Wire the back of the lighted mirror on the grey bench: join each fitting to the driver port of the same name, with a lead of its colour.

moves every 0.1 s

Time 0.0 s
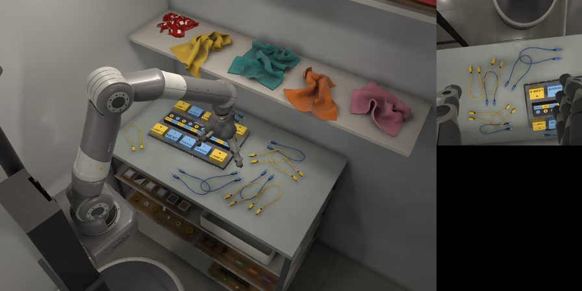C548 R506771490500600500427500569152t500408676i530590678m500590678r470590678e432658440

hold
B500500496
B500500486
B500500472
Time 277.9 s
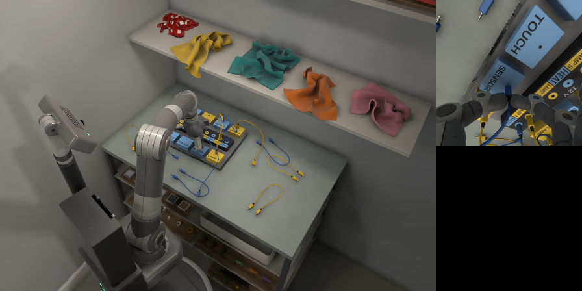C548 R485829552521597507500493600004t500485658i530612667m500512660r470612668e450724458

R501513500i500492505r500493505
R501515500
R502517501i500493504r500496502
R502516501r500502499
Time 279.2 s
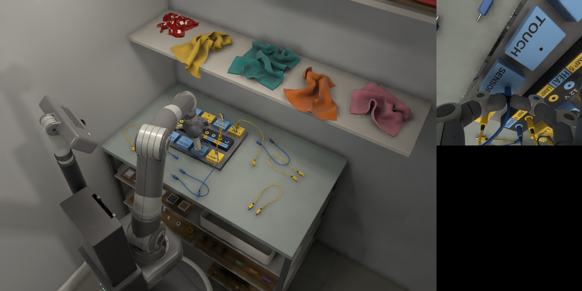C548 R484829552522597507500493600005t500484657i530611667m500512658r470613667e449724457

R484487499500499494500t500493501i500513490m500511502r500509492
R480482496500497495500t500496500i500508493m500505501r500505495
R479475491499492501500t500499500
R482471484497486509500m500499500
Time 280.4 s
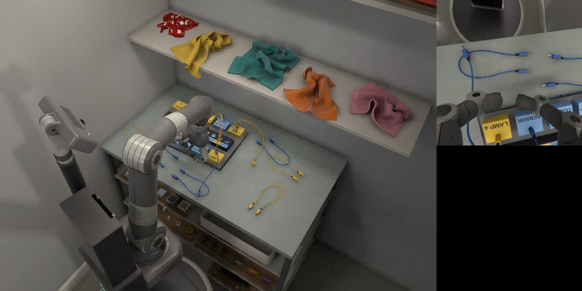C548 R477817516482598490426493567019t500478658i530625656m500520660r470624657e444720441

R517523446491470507500
R515529450492472505500
R512533456494476503500
R508529468496483501500
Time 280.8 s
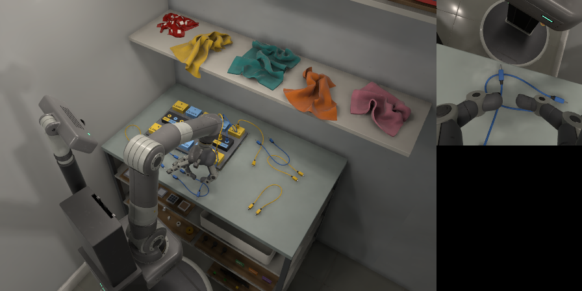C548 R481828497482595475408493537019t500478658i530625656m500520660r470624657e445720440

R504521481498490500500
R502511491498495500500
R501504497
R500501499500500500500
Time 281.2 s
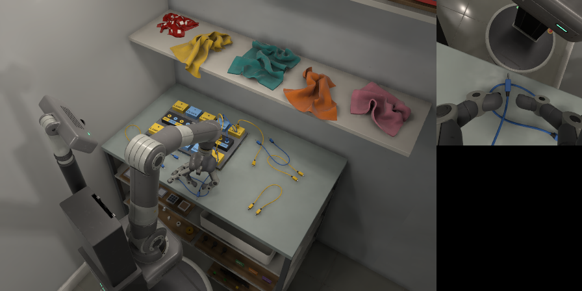C548 R483834492484594471404493528019t500478658i530625656m500520660r470624657e446720441

hold
hold
R500504499
R499509498
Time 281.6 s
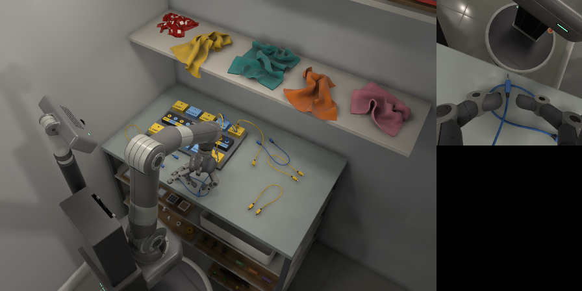C548 R482835491484594471404493528019t500478658i530625656m500520660r470624657e446720440

R498514496
R498518495500500499500
R498517496
R498513498
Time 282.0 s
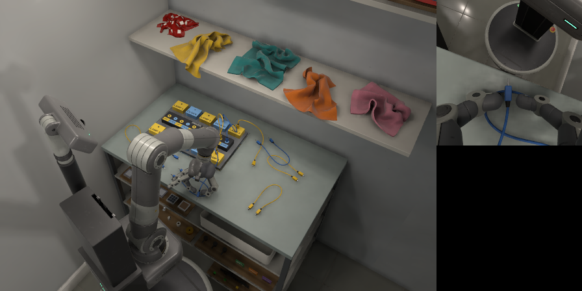C548 R481842490485594471404494529019t500478658i530625656m500520660r470624657e448720442

R499507498
R500502499
hold
hold
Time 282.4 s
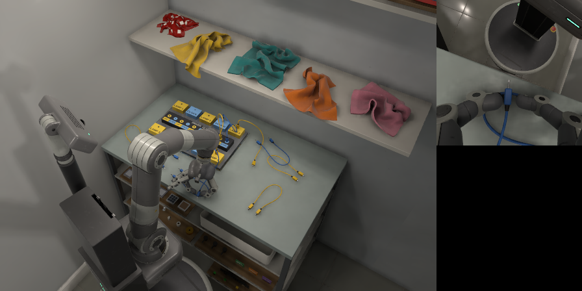C548 R481843490485594471404494528019t500478658i530625656m500520660r470624657e448720442

R500502500t500504500m500495500
hold
R500502500t500504500m500495500
Rt500504501m500495500
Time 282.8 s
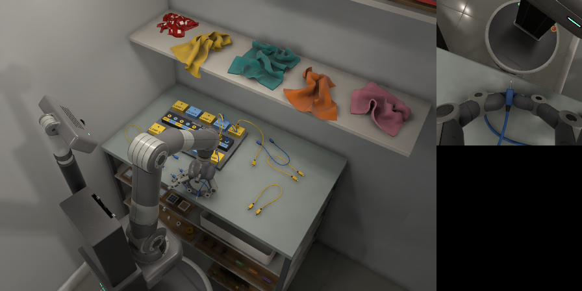C548 R482844490485595471404494528012t500481657i530625656m500516660r470624657e448720443

Rm500495500
Rt500500501m500499500
Rt500504497i500498502m500491495r500497503
Rt500510495i500495504m500483490r500495505
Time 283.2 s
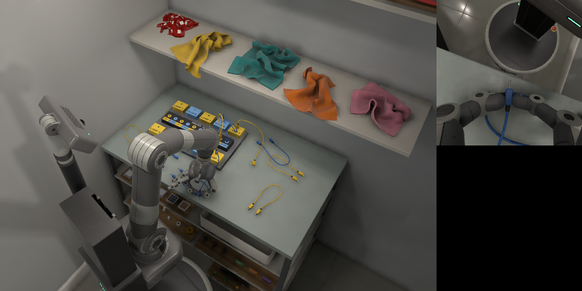C548 R482844490486595471404494529007t500482657i530624657m500512660r470623658e448720443

Rt500514492i500493506m500477485r500493506
Ri500492506m500479486r500492506
Ri500492506r500492506
Ri500492506m500479487r500492506
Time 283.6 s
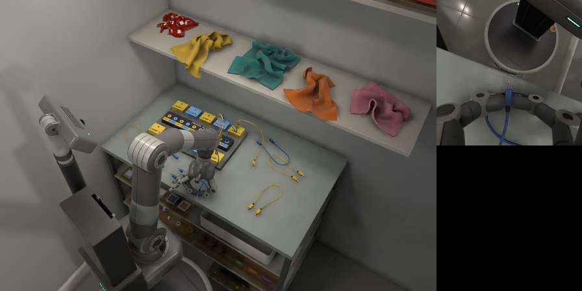C548 R481844490485595471404493528005t500484656i530615664m500511659r470619662e448721443

Ri500492505r500492506
Ri500492505
R501498500i500492505r500492506
R501494500i500493504
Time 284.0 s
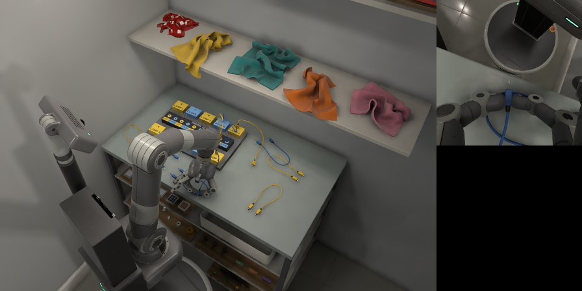C548 R481843490484595471404493528005t500484656i530605671m500511659r470615665e448720442

R500487502499501499500i500493504r500492505
R498480505500502499500i500493504r500492505
R494473515502504499500i500494503r500492505
R489469526503507499500i500495503r500492505
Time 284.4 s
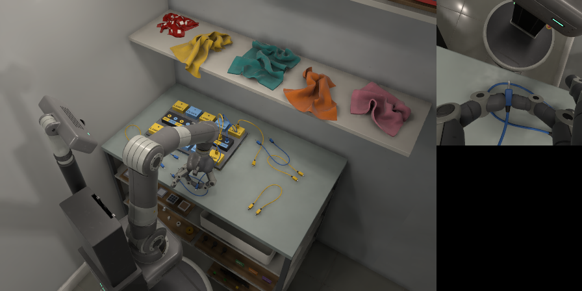C548 R480833495485595474406494533005t500484656i530597675m500511659r470605671e445720440

R485467537504511499500r500492505
R482467545506514499500
R481470550508516497500
R480475553509518495500
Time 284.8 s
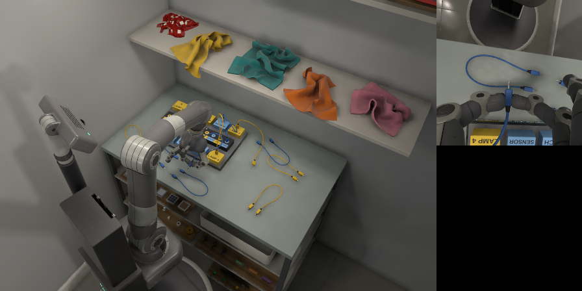C548 R472819515485598487415494552005t500484656i530595676m500511659r470599675e443720440

R479478554510519494500
R481481554511519493500
R487484553512520491500
R494488550513521488500
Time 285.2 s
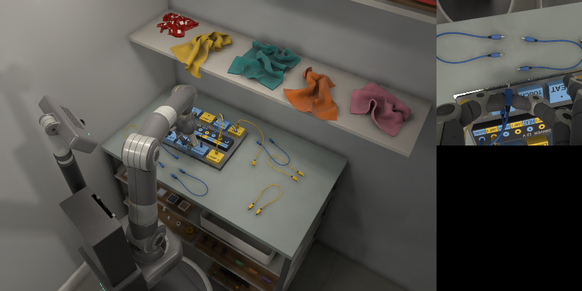C548 R466811540497600505434494575005t500484656i530595676m500511659r470599675e443720443

R505495543513521484500
R513500537513520481500
R518503534513519480500
R520505532511518479500
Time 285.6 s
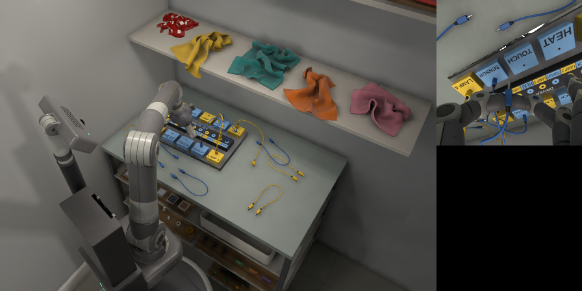C548 R473811556528594518459495591005t500484656i530595676m500511659r470599675e442721447

R523507530510518478500
R529512528509517476500
R536516524507516474500
R540522519506514474500
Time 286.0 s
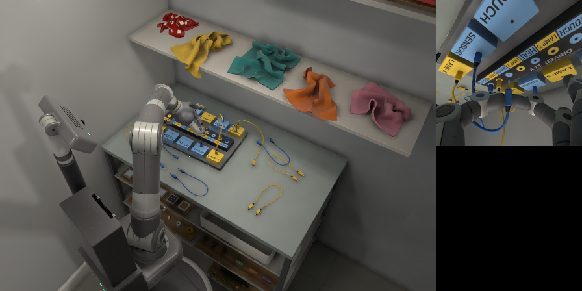C548 R487816567563576515482496598005t500484656i530595676m500511659r470599675e444726463

R540528513505512476500
R532525507503508483500
R520519504501503490500
R510510501500501495500
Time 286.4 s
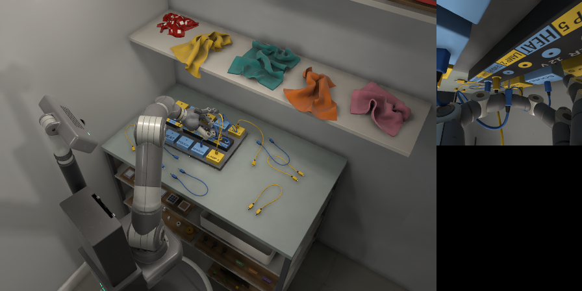C548 R499825570579561509492495600005t500484656i530595676m500511659r470599675e444733478

hold
hold
R500501499
hold
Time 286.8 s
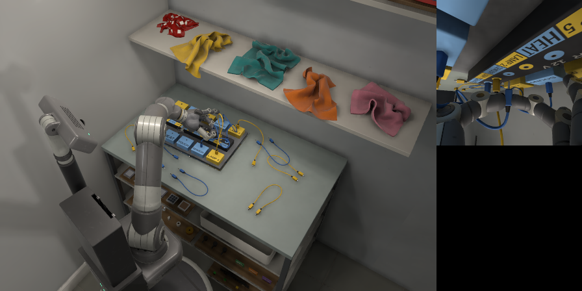C548 R500826570579560509492496600005t500484656i530595676m500511659r470599675e444734479

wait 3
Ri500507496r500507495
Ri500513493r500513492
Ri500513493r500513492
Ri500513492r500513492
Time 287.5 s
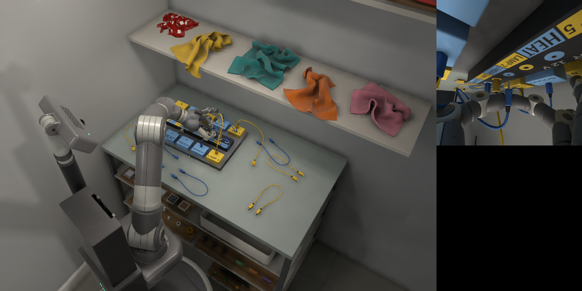C548 R500826570579560509492496600005t500484656i530606671m500511659r470609669e444734479

Ri500513491r500512491
Ri500512491r500511491
Ri500512490r500505496
Ri500509492r500505496
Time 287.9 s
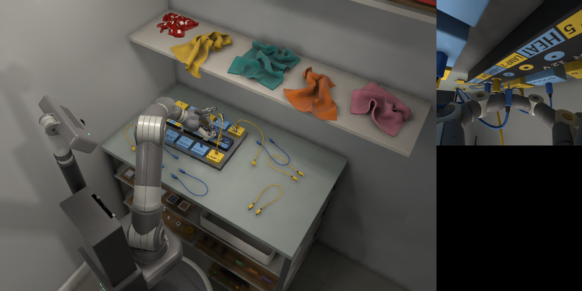C548 R500826570579560509492496600005t500484656i530620661m500511659r470620662e444734479

hold
hold
R502504500500500496500
R503508500500500493500
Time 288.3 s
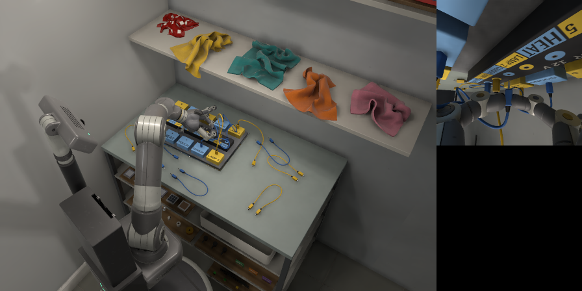C548 R500826570581558509492496600005t500484656i530626655m500511659r470622659e444734480

R501507500500500495500
hold
R501500500500500499500
hold
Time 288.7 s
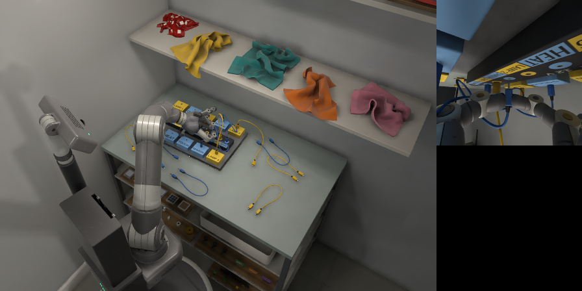C548 R501828570583555509492497600005t500484656i530626655m500511659r470622659e443735482

R500501500i500499501r500503497
R500501499t500509495m500485491
R500502500
R500503501
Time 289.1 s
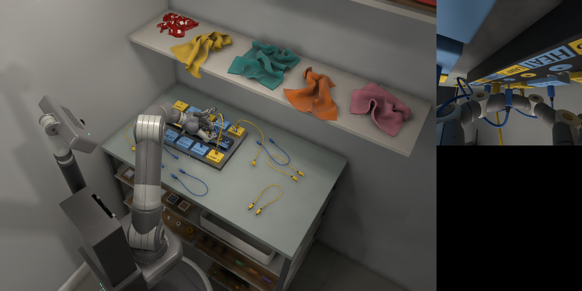C548 R500829570583554508492497600005t500483657i530625656m500511659r470622659e443736482

R500503500
R500503500501500501500
R499503501
R499504501501500502500
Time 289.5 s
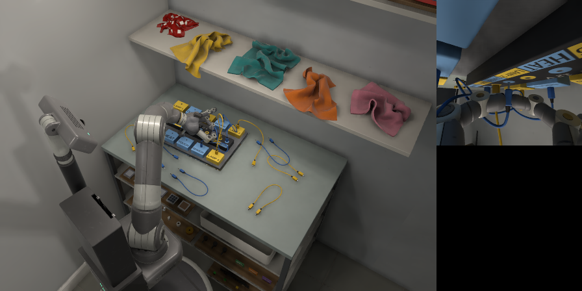C548 R500829570583555509492496600005t500483656i530625656m500511659r470622660e443736482

hold
R500504500
hold
hold
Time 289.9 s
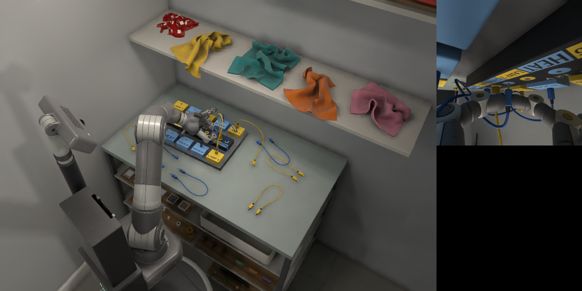C548 R500830570582556509492495600005t500483656i530625656m500511659r470622660e444736482

R499505500500500501500
R499506500
hold
R499504500i500498503
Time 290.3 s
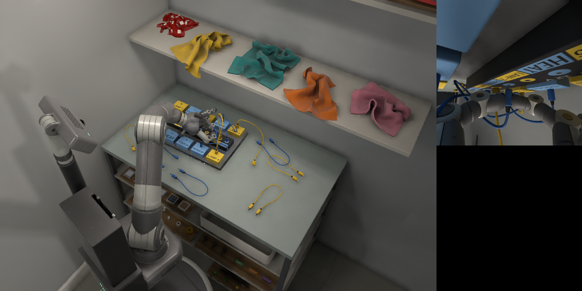C548 R500830570581557510492494600005t500483656i530625656m500511659r470622660e444735482

Rt500508496m500490495
hold
Rt500497502i500499501m500506501r500504496
R500502500t500496502m500507500
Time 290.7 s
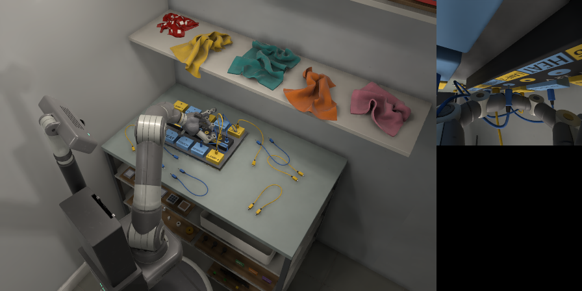C548 R500830570581558510492494600006t500483657i530625657m500513660r470622659e444735481

R501500499t500495502m500507500
hold
R501501500499500501500m500501500
R501499500498499510500m500499500
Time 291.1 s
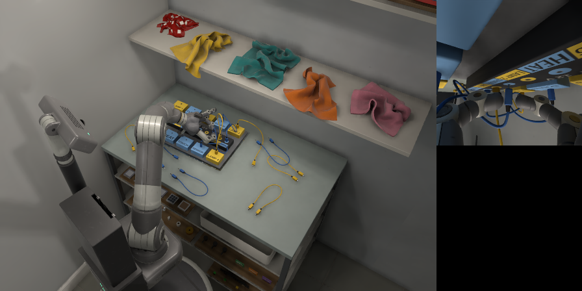C548 R500830570581558510492495600017t500479658i530625656m500519660r470622659e444735481

R501496499498499521500m500498500
R501494499498499528500
R501492500498498532500t500501500
R501493501498498531500
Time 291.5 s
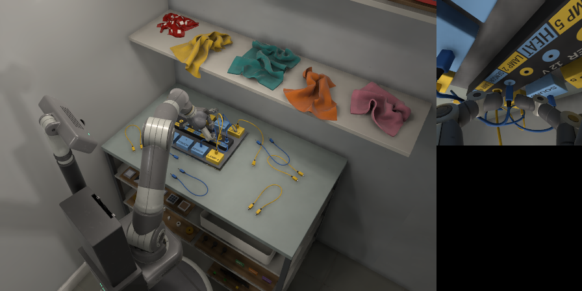C548 R499829570553584509492495600016t500479658i530625657m500518660r470622659e453732473

R502493501499498527500
R501496501500499517500t500501500
R500498500500500507500
hold
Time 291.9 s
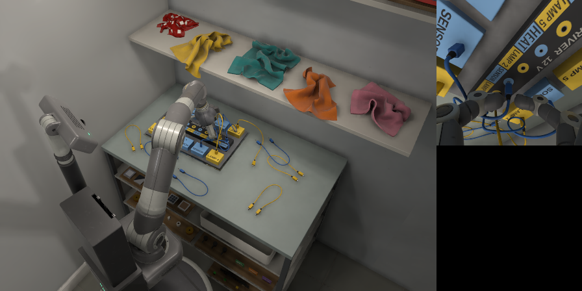C548 R499827570530595509492493599015t500480658i530625657m500518660r470622659e460732471

hold
R501500500
hold
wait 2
Rt500505499m500495500r500503497
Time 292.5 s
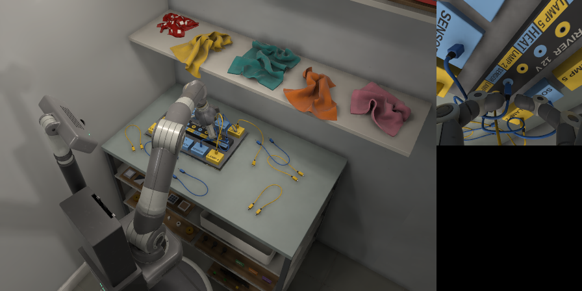C548 R499827570529595509492493599015t500480658i530625657m500518660r470622659e461733471

R500501500
Rm500495500
Rt500504500m500495500r500503497
Rm500495500
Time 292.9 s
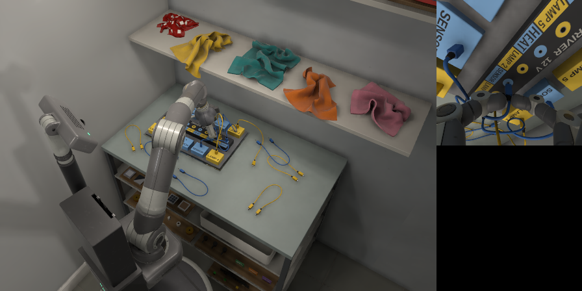C548 R499827570529595509492493599005t500484658i530625657m500512660r470621660e461733471

Rt500499500m500499500
R500501500t500507496i500496503m500487493r500502498
Rt500515490i500493506m500477484r500498501
R501503500t500520487i500493506m500470478r500495504
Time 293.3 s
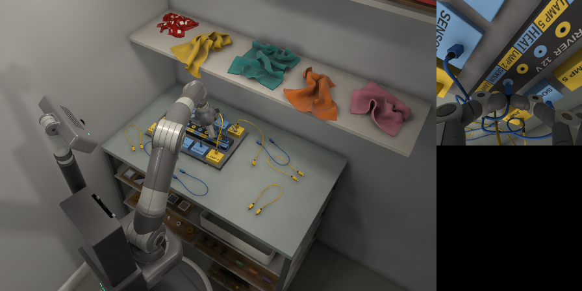C548 R499827570529595509492493599004t500484658i530621660m500511660r470619662e461733471

R501506500i500492506r500494505
R501509500i500492506r500495503
R501511501i500492506r500496502
R501513500i500492505r500497502
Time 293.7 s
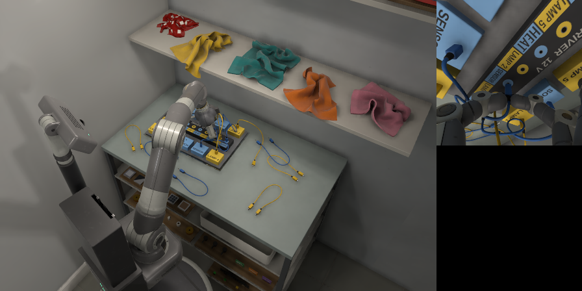C548 R499828570529595509492493599004t500485658i530612667m500511660r470610669e461733472

R502515500i500492505r500492505
R502516500i500492504r500492505
R503515500i500492504r500495503
Ri500493504r500497501
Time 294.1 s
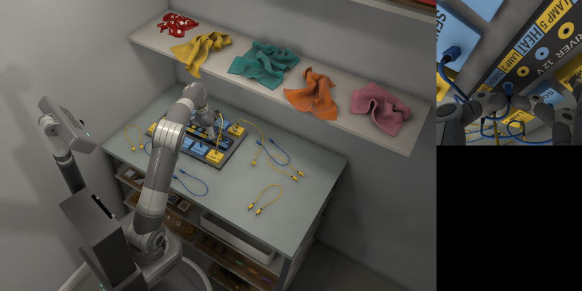C548 R499829570529595510492492599004t500485658i530603672m500512660r470603673e461733472

Ri500493503r500498501
Rr500497501
Rr500496502
R502514500
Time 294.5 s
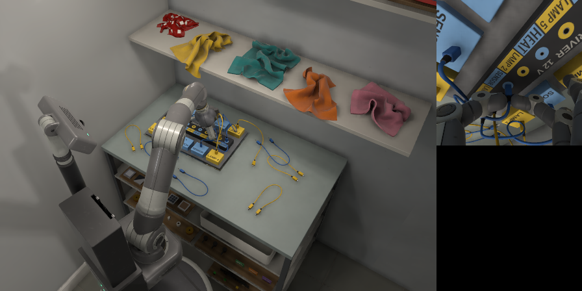C548 R499829570529595510492492599004t500485657i530595676m500512660r470599675e461733472

R502507500r500496501
R501501500
R501500500
R501500499
hold
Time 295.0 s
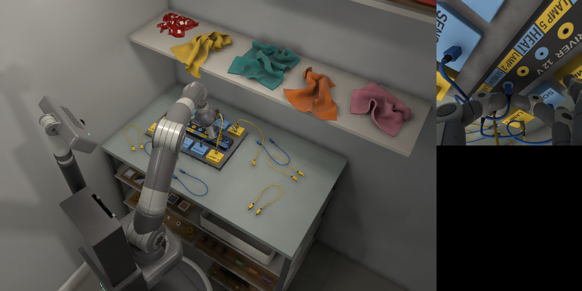C548 R499829570529595509492493599003t500485658i530595676m500511661r470595676e461733472

hold
R501500500t500518488i500503499m500472480r500502499
R500499500t500508494i500513493m500485490r500514493
R496498499501500498500t500497499i500524486m500502497r500519490
R491496498501499495500t500493500i500521487m500509499r500522486
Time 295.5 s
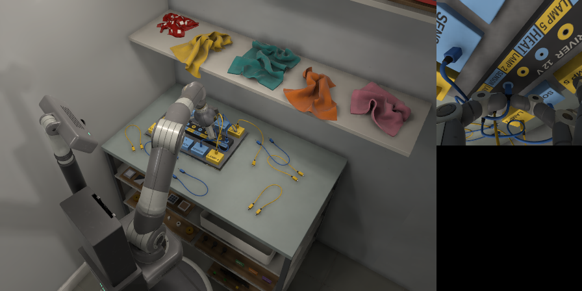C548 R498829570531595509492493599005t500484658i530612667m500512659r470610668e460733471

R481491494501499491500t500492501i500516489m500511500r500517487
R473486490501499490500t500494500i500509492r500511491
R466477483501498492500m500503501r500506495
R465470476500497495500t500500499
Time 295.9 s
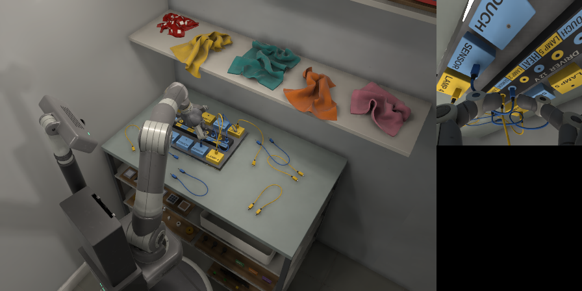C548 R488822566542590511489493599020t500478658i530623658m500521660r470624658e451727465

R470466467500494501500m500499500
R478466461499490506500
R489468456497487510500t500500501
R496470455496485513500
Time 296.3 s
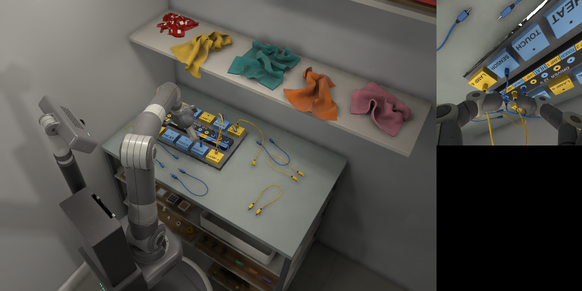C548 R477806547532593517472492596020t500478658i530624657m500521660r470625657e441720443

R503473455495484514500
R506476455495484514500
R513482457495482513500
R525491459495480510500
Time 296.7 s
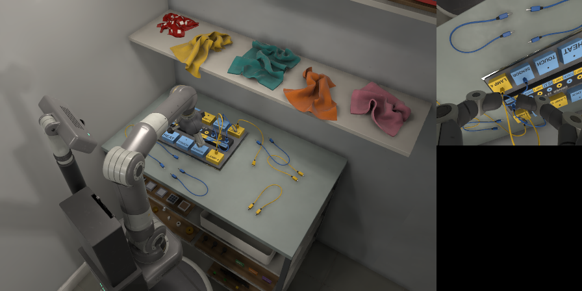C548 R480797528509598517449490585020t500478658i530625657m500520660r470625657e432719428

R536500462495478508500
R544507465496477507500
R549512468497476506500
R551517473497476504500
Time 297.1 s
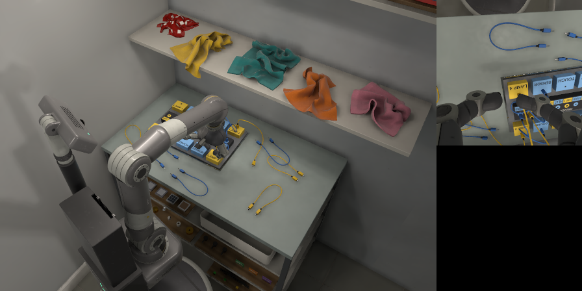C548 R499801512495599513423488562020t500478658i530625657m500520660r470625657e436718429

R550522482497477503500
R549528495497478502500
R548534505497479501500
R547537512498480501500
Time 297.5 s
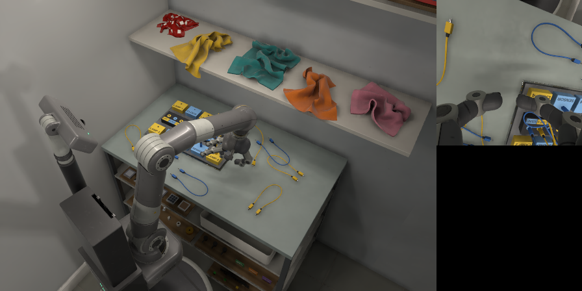C548 R520814510487599506407486533020t500478658i530625657m500520660r470625657e453721443

R544537518498481500500
R542536526497483500500
R537532534495485499500
R531528540494488499500
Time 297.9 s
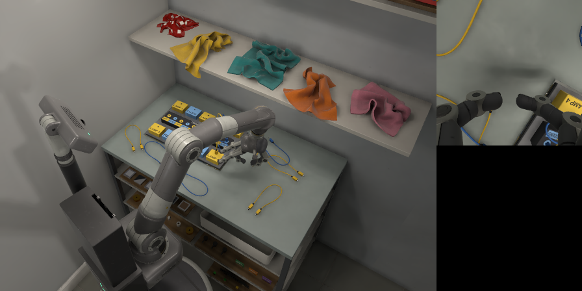C548 R538829521485599496401486510020t500478658i530625657m500520660r470625657e474733460

R525523540495491498500
R517516532497495498500
R510508520499498498500
R504503510500499499500
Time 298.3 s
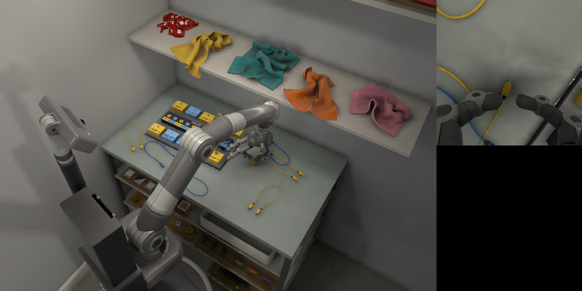C548 R546835533487599490401487504020t500478658i530625657m500520660r470625657e484745473

hold
hold
hold
hold
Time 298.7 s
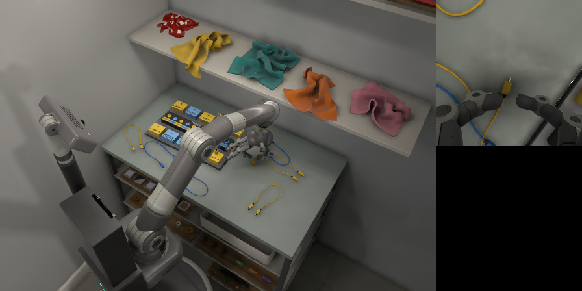C548 R546835533487599490401487503020t500478658i530625657m500520660r470625657e485746473

R500505500500500499500
R500511500
R499516500500501499500
R501517499
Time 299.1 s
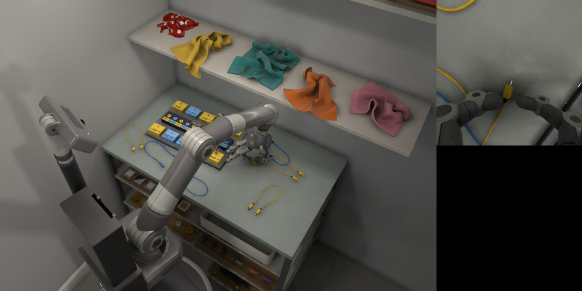C548 R545841533488599490401489504020t500478658i530625657m500520660r470625657e485746474

R504511499
R507506498
R509502498
R510501498
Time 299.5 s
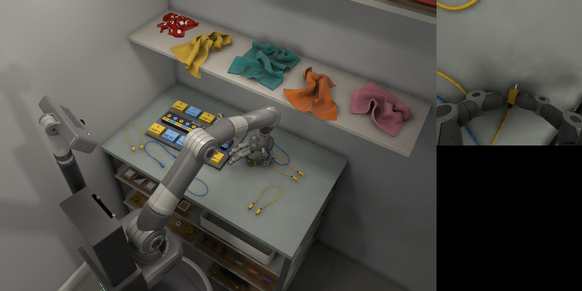C548 R549843532488599490401489504020t500478658i530625657m500520660r470625657e487748474

R510501499500500498500
R509502499500500496500
R507502499500500494500
R505502499500500494500
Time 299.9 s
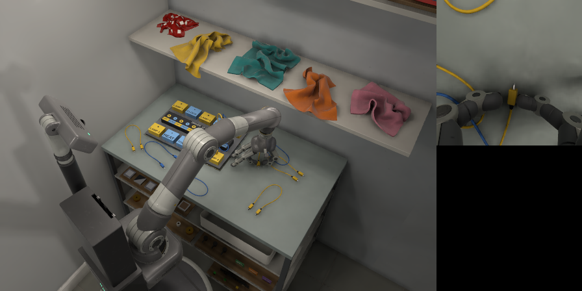C548 R553844532495599490400495504020t500478658i530625657m500520660r470625657e487748474

R503501500500500496500
Re496499503
hold
hold
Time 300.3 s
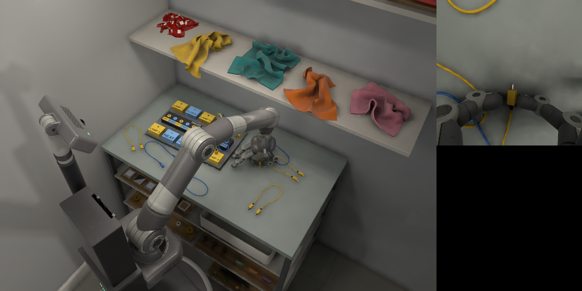C548 R553844532497599490400497504019t500478658i530625657m500520660r470625657e485747475

hold
hold
R499501500t500504500m500496500
R498503500t500505500m500495500
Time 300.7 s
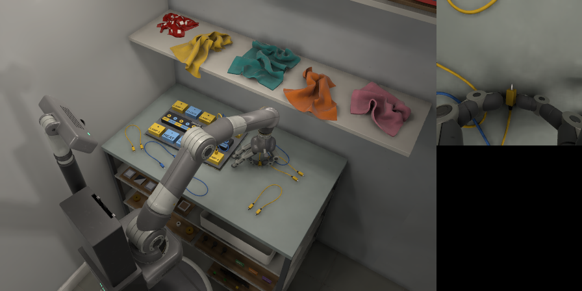C548 R553844532497599490400498504018t500478658i530625657m500520660r470625657e485747475

Rm500495500
Rt500503500m500495500
Rt500501499i500499501m500496498r500499501
Rt500506496i500496503m500487493r500494505
